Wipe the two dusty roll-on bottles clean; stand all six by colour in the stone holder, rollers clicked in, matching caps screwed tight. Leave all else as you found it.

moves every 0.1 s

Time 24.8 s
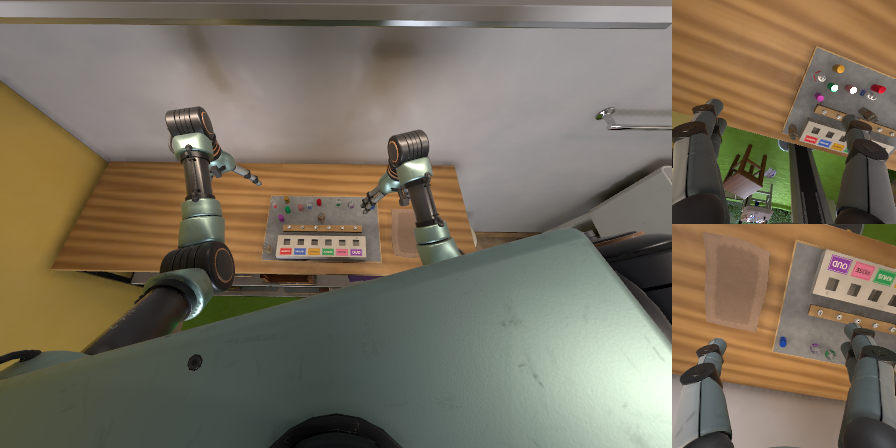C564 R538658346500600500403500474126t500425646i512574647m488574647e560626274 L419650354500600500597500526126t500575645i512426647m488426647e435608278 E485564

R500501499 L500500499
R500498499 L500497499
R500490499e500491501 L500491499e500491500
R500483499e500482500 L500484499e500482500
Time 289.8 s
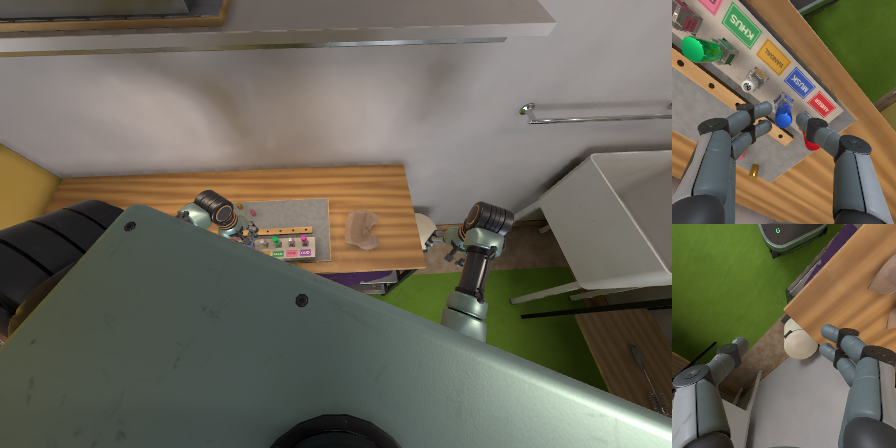C564 R584675310500600500424500565080t500451646i512548646m488548646e555626236 L419690326500600500427500431026t500522645i512479647m488479647e384600263 E522564

L500501499500499500500
hold
hold
Lt500496500i500505500m500505500
hold
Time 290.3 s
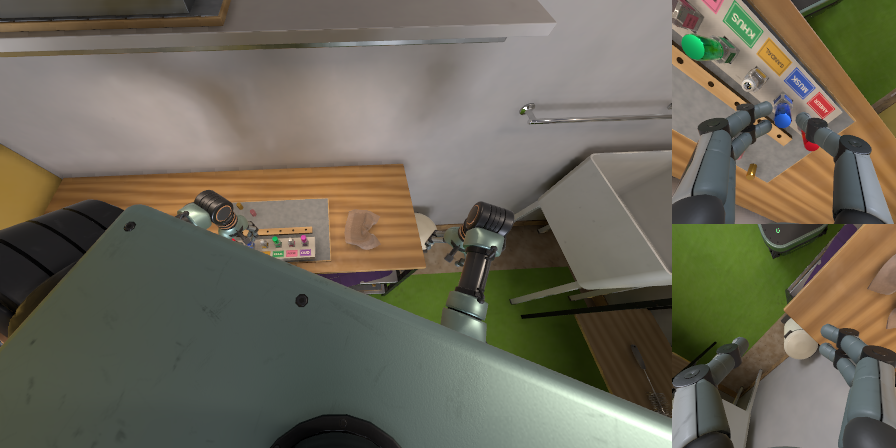C564 R584675310500600500424500565080t500451646i512548646m488548646e555626236 L419690326500600500428500431025t500521645i512480647m488480647e384600263 E522564

Lt500496500i500505500m500505500
Lt500496500i500505500m500505500
Lt500496500i500505500m500505500
Lt500496500i500505500m500505500
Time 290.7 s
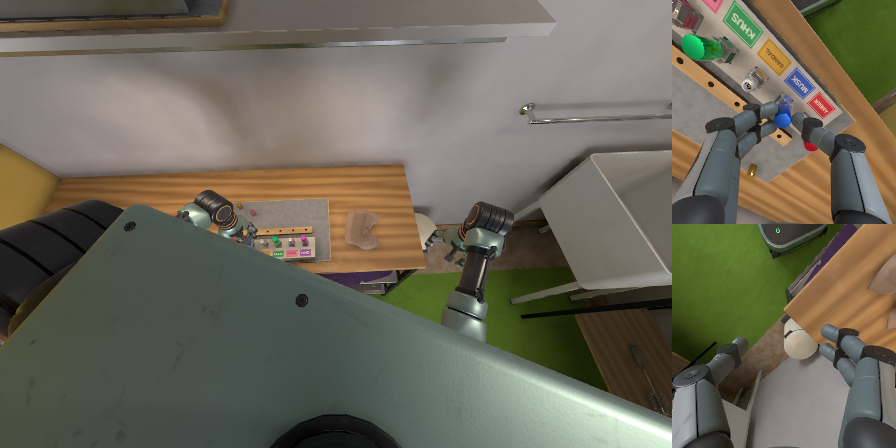C564 R584675310500600500424500565080t500451646i512548646m488548646e555626236 L419690326500600500428500431014t500516645i512486647m488486647e384600263 E522564

Lt500498500i500506500m500505500
Lt500499500i500502500m500501500
Lt500489495i500509496m500508496
Lt500477489i500517492m500516492
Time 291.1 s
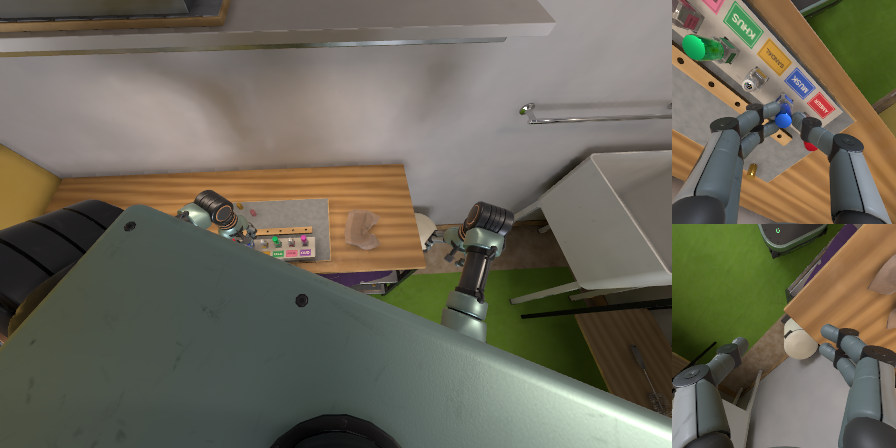C564 R584675310500600500424500565080t500451646i512548646m488548646e555626236 L419690326500600500428500431011t500516646i512488647m488488647e384600263 E522564

Lt500469482i500523487m500523488
Lt500471483
Li500524488
Lm500522489
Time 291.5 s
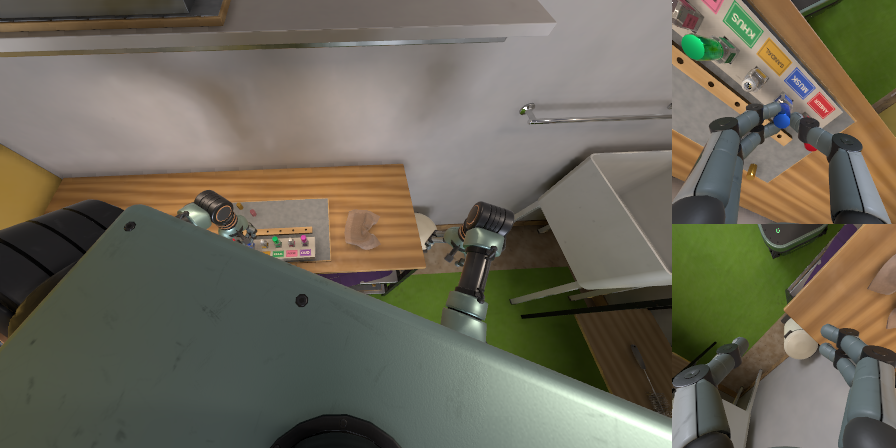C564 R584675310500600500424500565080t500451646i512548646m488548646e555626236 L419690326500600500428500431007t500513644i512489646m488489646e384600263 E522564

Li500524488
hold
hold
L500500499500524500500
L500501500500548500500
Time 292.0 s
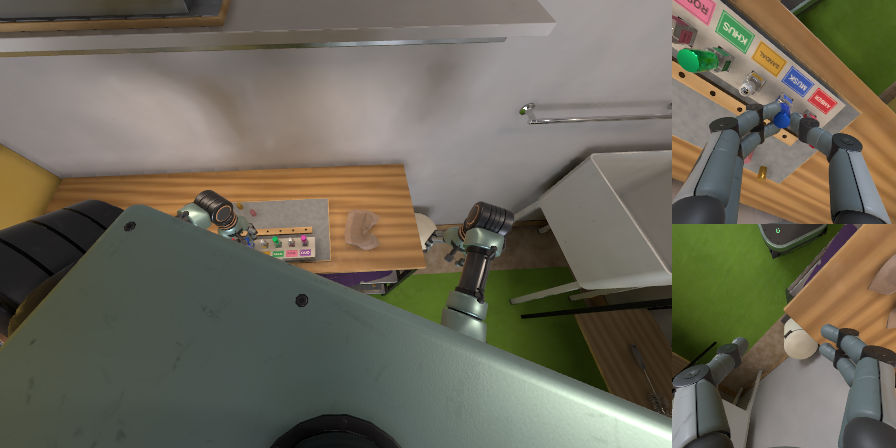C564 R584675310500600500424500565080t500451646i512548646m488548646e555626236 L419690326500600500414500449007t500513644i512489646m488489646e384600263 E522564

L500501500500557500500
L500501500500558501500
L500501500500558501500
L500501500500559500500
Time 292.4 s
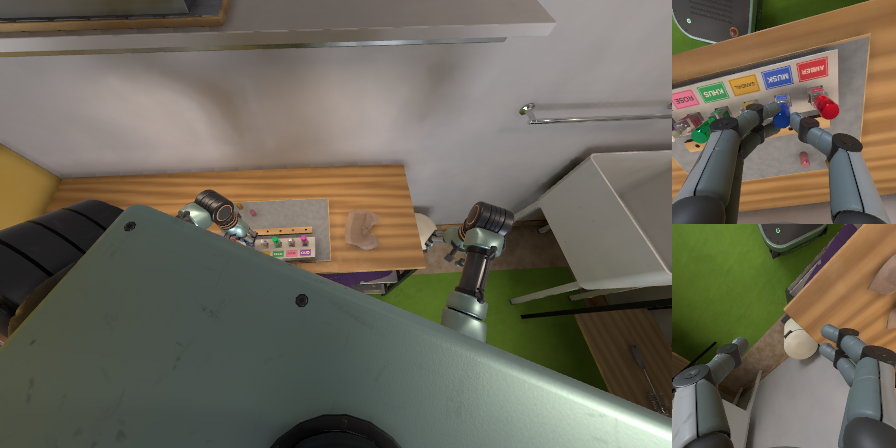C564 R584675310500600500424500565080t500451646i512548646m488548646e555626236 L419690327500600500405500532007t500513644i512489646m488489646e385601263 E522564

L500501499500557500500
L500501499500557500500
L500501499500543500500
L500501499501520500500i500526486m500519490
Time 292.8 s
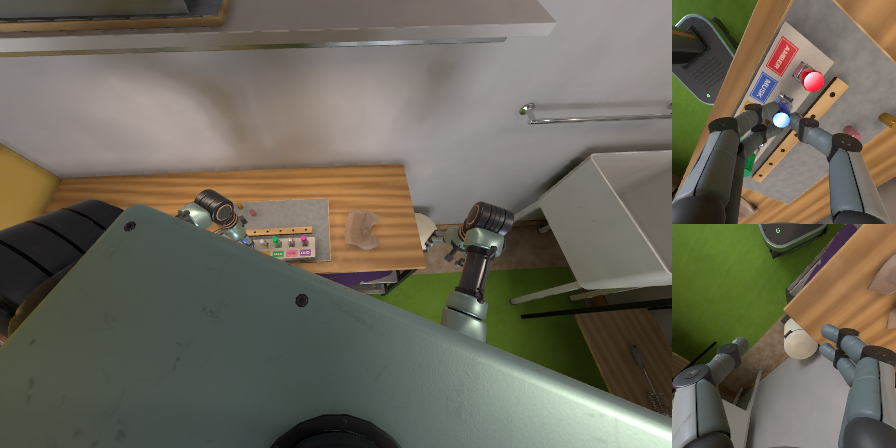C564 R584675310500600500424500565080t500451646i512548646m488548646e555626236 L419690327500600500447501585005t500512644i512487647m488493645e384601263 E522564

hold
L500501500500501501500
hold
Lt500474485i500528485m500517491
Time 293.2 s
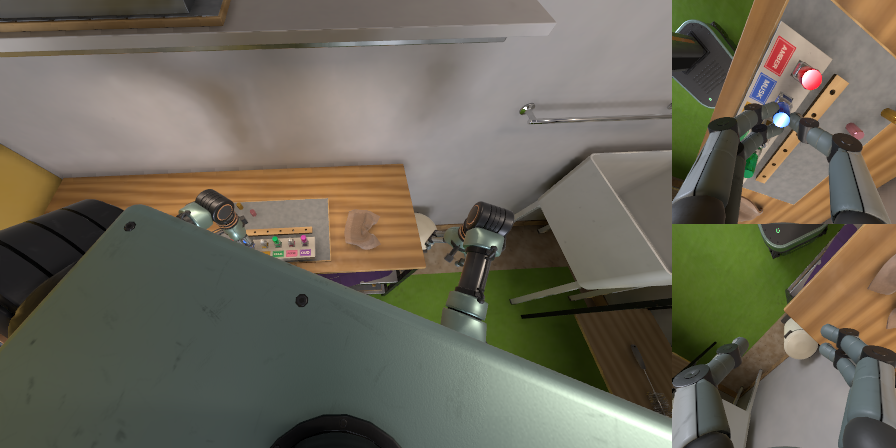C564 R584675310500600500424500565080t500451646i512548646m488548646e555626236 L420690327500600499448500585005t500512644i512487647m488493645e385601263 E522564

L499501499t500475486i500527486m500516492
Lt500487495i500514495m500508497
Lt500501500i500500501m500499500
Lt500502500i500499500m500498500
Lt500503500i500498500m500497500
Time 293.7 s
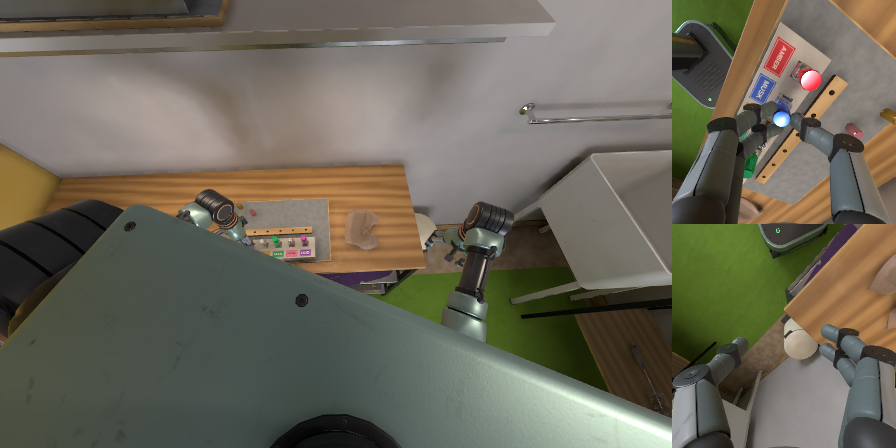C564 R584675310500600500424500565080t500451646i512548646m488548646e555626236 L419690327500600500448500586009t500515644i512484648m488492645e385601263 E522564

Lt500503499i500497499m500495500
Lt500509500i500491499m500486501
Lt500510501i500490499m500483501
Lt500507501i500493499
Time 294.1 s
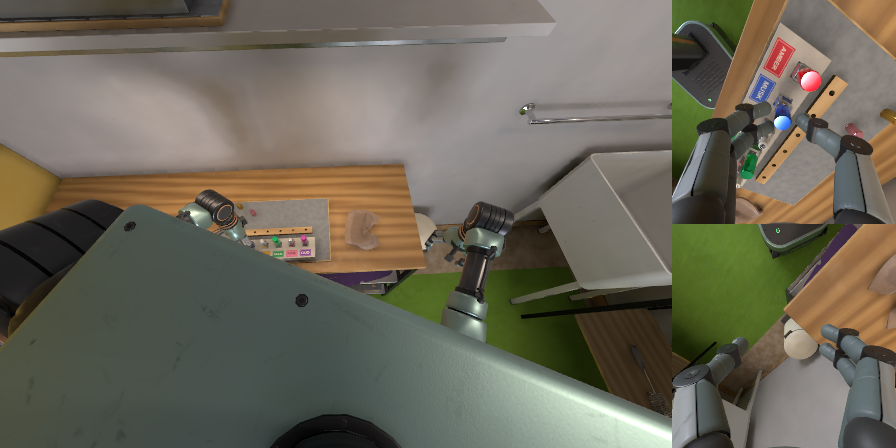C564 R584675310500600500424500565080t500451646i512548646m488548646e555626236 L419691327500600500448500586028t500523645i512476647m488479646e385601263 E522564

Lt500503501i500498500m500494501
hold
hold
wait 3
L500492500500499500500
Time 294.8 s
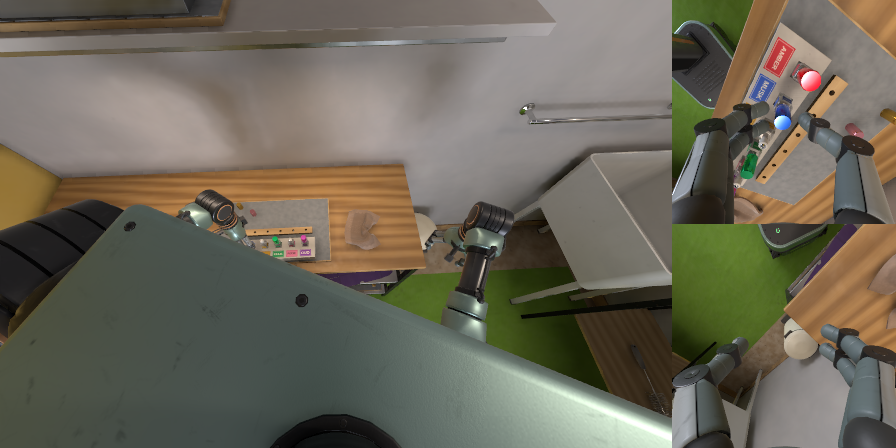C564 R584675310500600500424500565080t500451646i512548646m488548646e555626236 L419690327500600500448500586032t500525645i512476647m488476647e385601263 E522564

L500480501500497500500
L495478510500484500500
L490485523500465500500
L486493531500452500500
